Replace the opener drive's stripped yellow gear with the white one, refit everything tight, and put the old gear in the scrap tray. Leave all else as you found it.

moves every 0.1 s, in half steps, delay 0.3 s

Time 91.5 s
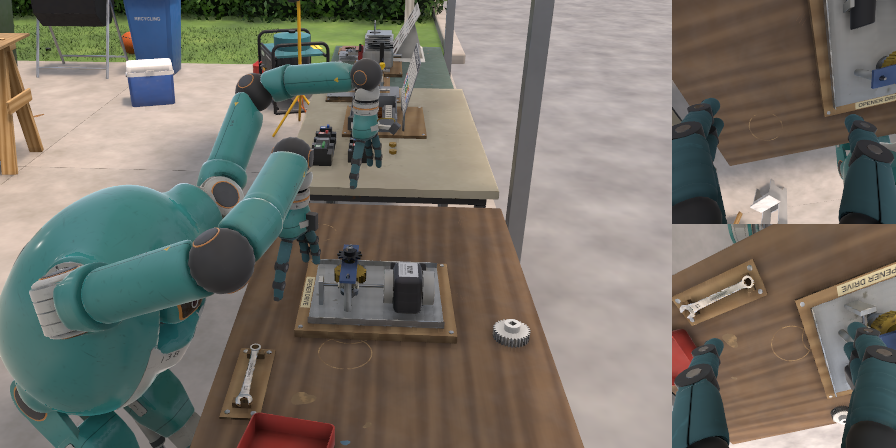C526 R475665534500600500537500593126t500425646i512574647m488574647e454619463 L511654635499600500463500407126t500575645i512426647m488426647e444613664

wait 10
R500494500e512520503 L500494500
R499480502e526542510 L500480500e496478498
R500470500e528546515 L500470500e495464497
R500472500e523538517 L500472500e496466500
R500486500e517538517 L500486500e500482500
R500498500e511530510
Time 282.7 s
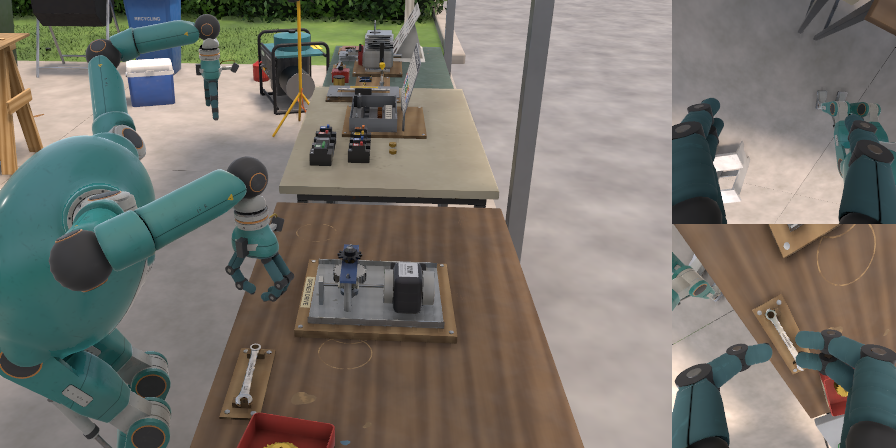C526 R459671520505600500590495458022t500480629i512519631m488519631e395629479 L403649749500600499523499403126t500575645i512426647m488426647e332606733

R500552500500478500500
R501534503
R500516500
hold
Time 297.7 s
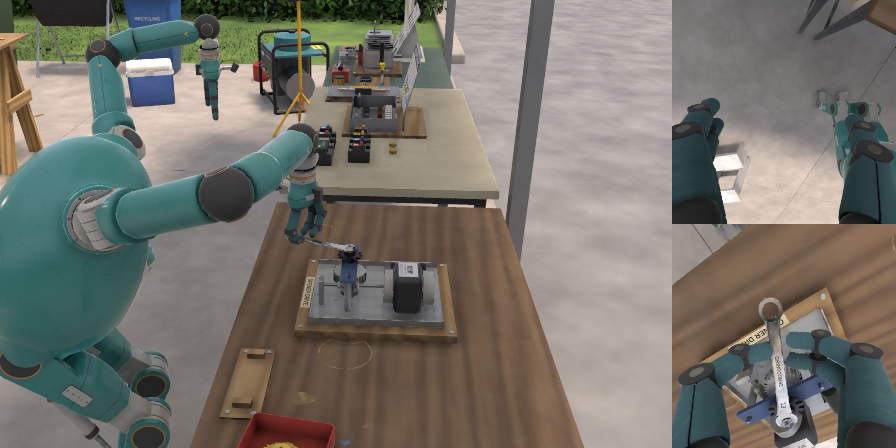C526 R478675593503600508555492583012t500481632i512510630m488510630e448617520 L403649749500600500523500403126t500575645i512426647m488426647e332606733

Rt500514493
Rt500514492
Rt500514492
Rt500514492
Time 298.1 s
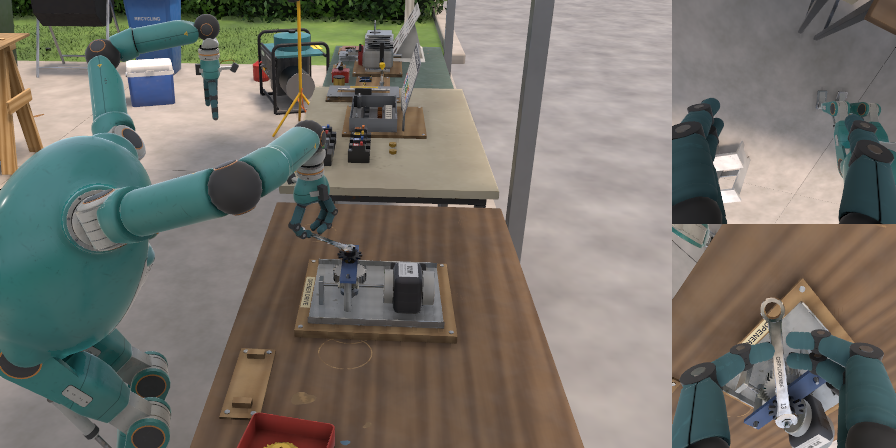C526 R482675598504600507571493570010t500482632i512510630m488510630e451617525 L403648749500600500523500403126t500575645i512426647m488426647e332606733

R509498513501504498500
R517498517501512498500t500513492
R520498518503514499500
Rm500499500
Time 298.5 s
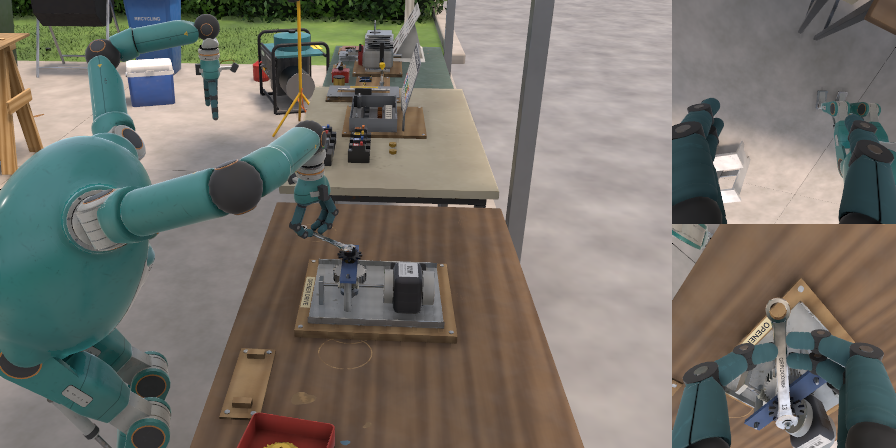C526 R482676598504600507572492569007t500486630i512510630m488510630e451617525 L403648749500600500523500403126t500575645i512426647m488426647e332606733

R512498512t500513491
hold
hold
R517498515501510498500
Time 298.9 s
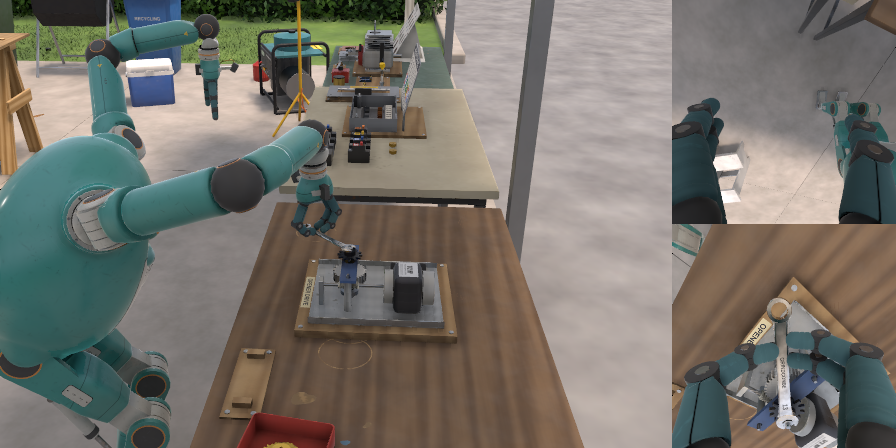C526 R484676599504600506577492564006t500487630i512510630m488510630e452617527 L403648749500600500523500403126t500575645i512426647m488426647e332606733

R523498517501516498500t500513490
R519498516501512498500
R515498511
Rm500498500
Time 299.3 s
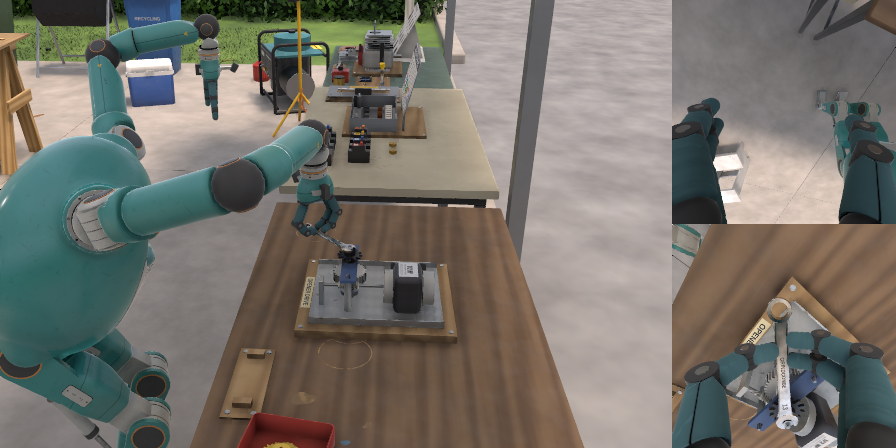C526 R484676600505600506579492561006t500487630i512510630m488510630e452617528 L403648749500600500523500403126t500575645i512426647m488426647e332606733

Rt500513490
hold
R518500513501508498500t500513489
R525498516501516498500
R522498515503512499500t500514489
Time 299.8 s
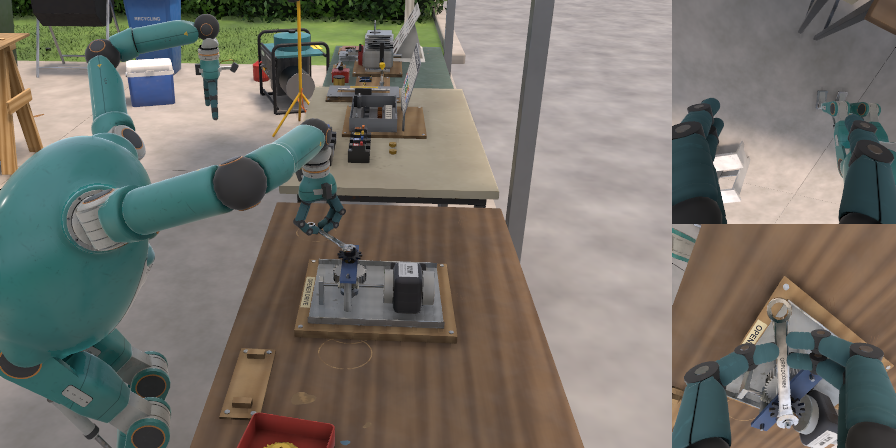C526 R486676600505600506582493557006t500487630i512510630m488510630e453617529 L403648749500600500523500403126t500575645i512426647m488426647e332606733

hold
hold
R519498511501510498500
R526498515501518498500t500514489
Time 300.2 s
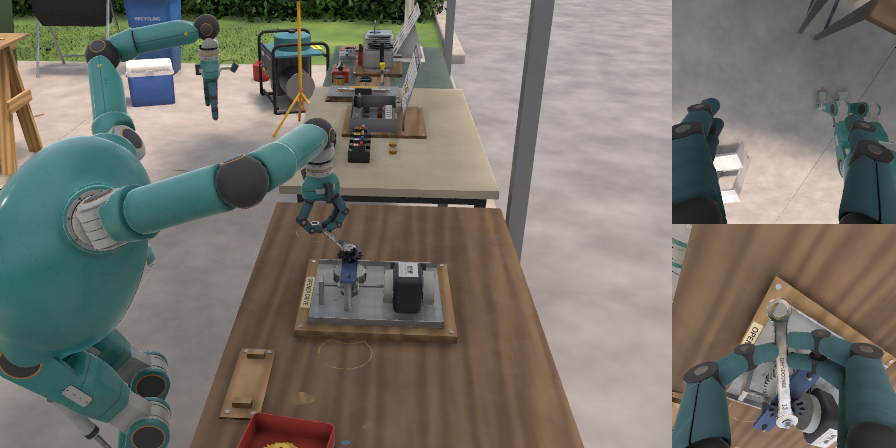C526 R487676602505600505586493551006t500486630i512510630m488510630e453617531 L403649749500600500523500403126t500575645i512426647m488426647e332606733

hold
R515500509t500515488
hold
hold
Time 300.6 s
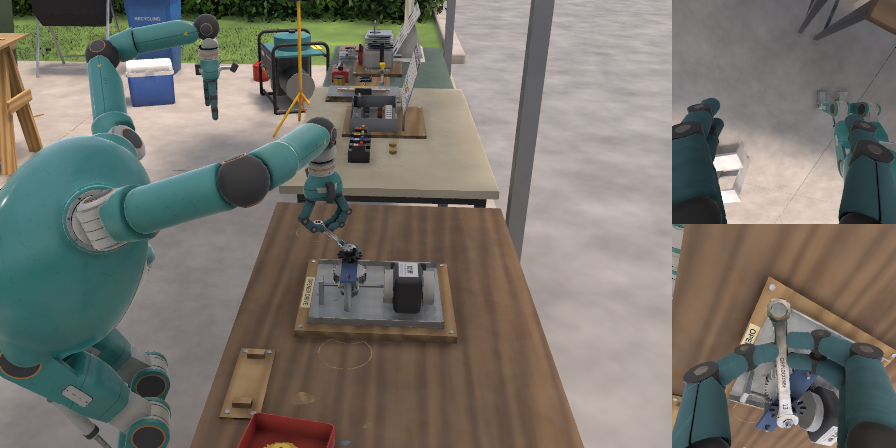C526 R489676603506600505589492545006t500486630i512510630m488510630e454617532 L403649749500600500523500403126t500575645i512426647m488426647e332606733

R522498510501510498500m500498500e501494512
R527498513501518498500e503494517
R526498510503514499500e503498512
hold
Rt500516487
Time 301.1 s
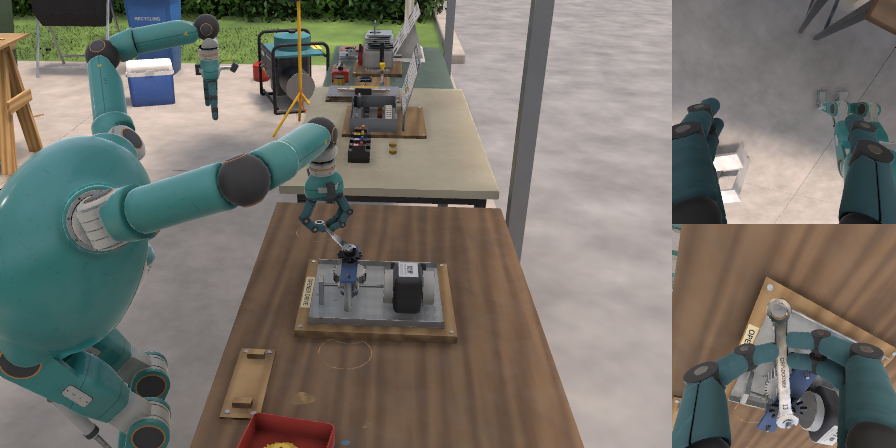C526 R490676603506600504590492542006t500486630i512510630m488510630e454617533 L403648749500600500523500403126t500575645i512426647m488426647e332606733

hold
R516500508502502496500
R523500508502508496500
R526498510501512498500
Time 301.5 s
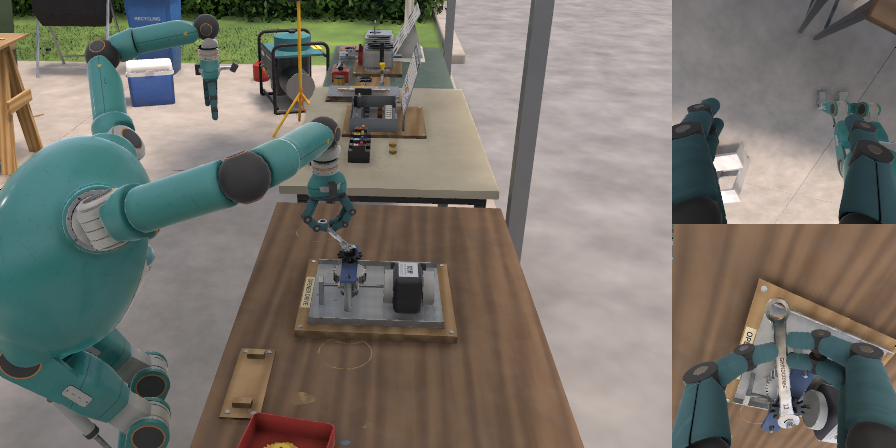C526 R491676603506600504593493537006t500486630i512510630m488509630e454616534 L403648749500600500523500403126t500575645i512426647m488426647e332606733

R523500508501510498500t500517486
hold
hold
R523498507503508499500
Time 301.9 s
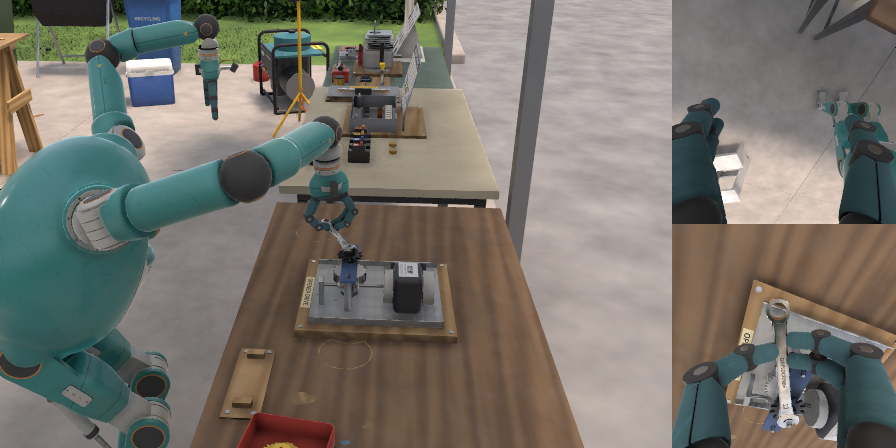C526 R493676604507600504594492532006t500486630i512510630m488509630e455616535 L403649749500600500523500403126t500575645i512426647m488426647e332606733

R529498509503516499500m500497499
R525500507
R520500505501504498500t500517486
R517500506501502498500
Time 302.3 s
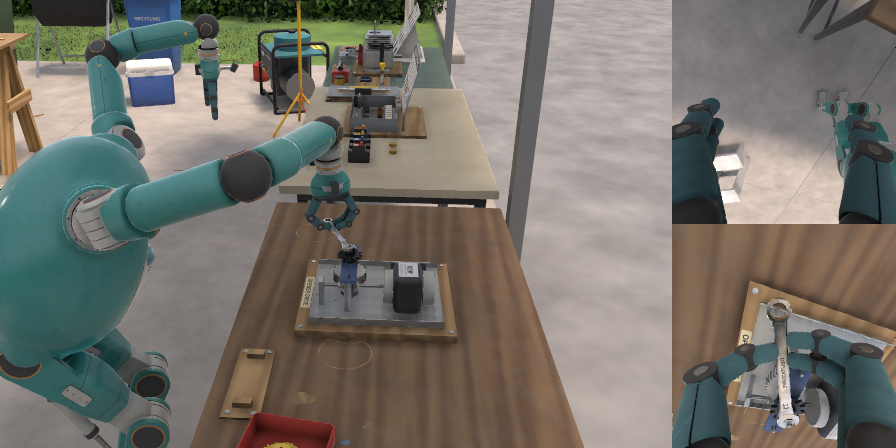C526 R494675604507600504596492528006t500487630i512510630m488510630e455616536 L403648749500600500523500403126t500575645i512426647m488426647e332606733

Rm500497500
hold
R522498504501508498500
R529498505501514498500t500518486
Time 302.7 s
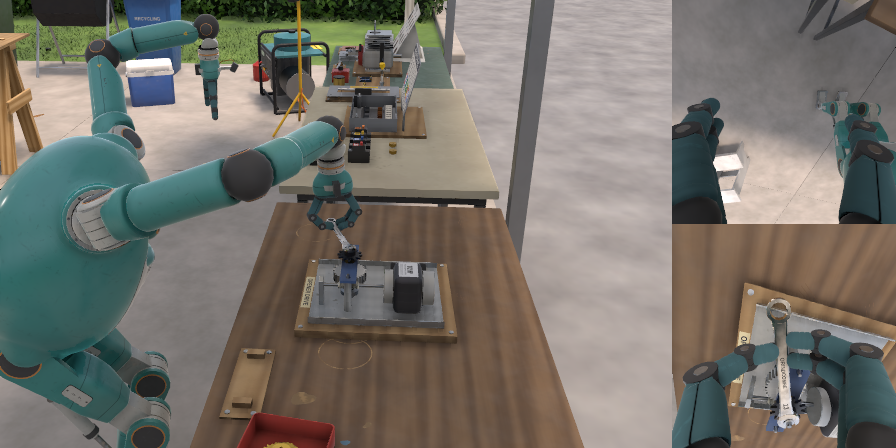C526 R495676605508600503596492525006t500487629i512510630m488510630e455616537 L403648749500600500523500403126t500575645i512426647m488426647e332606733

R527500504501512498500
R521500503
hold
Rt500518485
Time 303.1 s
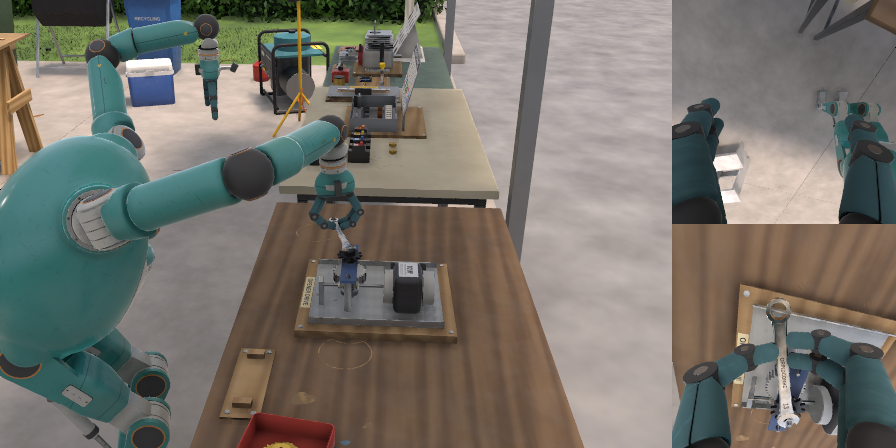C526 R496676605508600503598492520006t500486630i512510630m488510630e455616538 L403649749500600499523500403126t500575645i512426647m488426647e332606733

R521500503503504499500m500496499
R524500505503508499500
R527500504501512498500
hold
Rt500519485
